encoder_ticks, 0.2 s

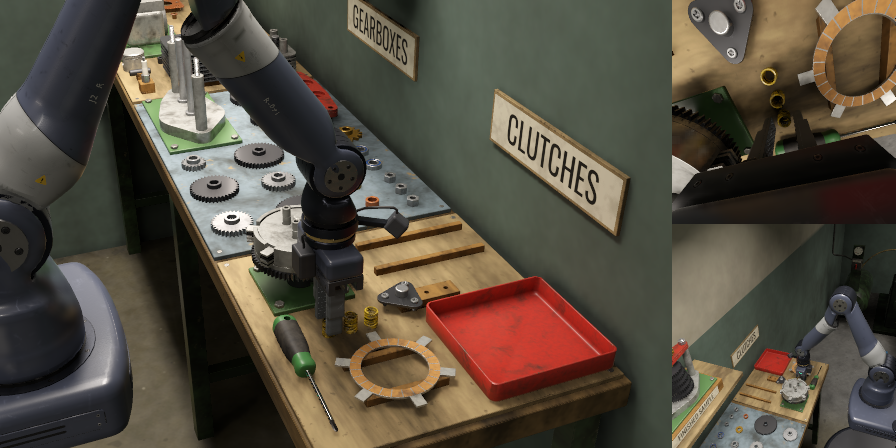R joints 4 39 106 0 36 -3, 433 -26 30, -2 0 -100, -1 -100 0, 28. Torso joints 478. Base. Camera 83 -880 715, 33 79 -51, 92 -39 0
2092,2496,3249,2046,2457,2015,28,478,0,0,2048

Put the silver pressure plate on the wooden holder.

2093,2452,3244,2046,2504,2014,28,478,0,0,2048
